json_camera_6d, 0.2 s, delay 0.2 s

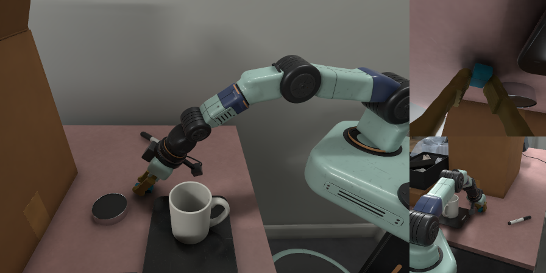R -150 116 610, -59 62 51, -14 55 -83, 19. Camera 464, 3 -83 -55
{"arm": {"position": [-0.150, 0.116, 0.610], "rotation": [0.795, 0.558, 0.236, -0.139, 0.548, -0.825], "gripper": 0.019}}

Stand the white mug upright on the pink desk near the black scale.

{"arm": {"position": [-0.151, 0.127, 0.609], "rotation": [0.797, 0.555, 0.237, -0.136, 0.548, -0.825], "gripper": 0.036}}
